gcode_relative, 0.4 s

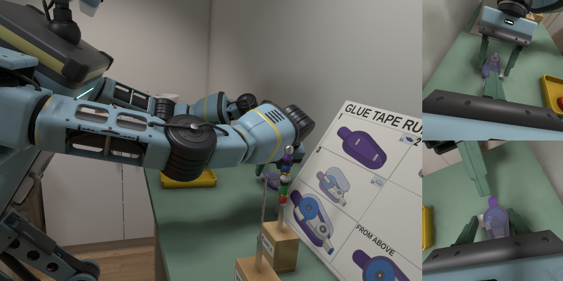R 666 36 32, -2 59 -81, 100 2 -1, 65. L 665 86 65, 10 -84 -54, -99 -12 0, 0. Camera 362 -817 367, 14 95 -27, 99 -13 5

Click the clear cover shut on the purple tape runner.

T1 G91 G1 X0.0 Y0.0 Z-0.8 A0.0 B0.0 C0.0 S77.8
T2 G91 G1 X0.0 Y0.0 Z0.0 A0.0 B0.0 C0.0 S40.0
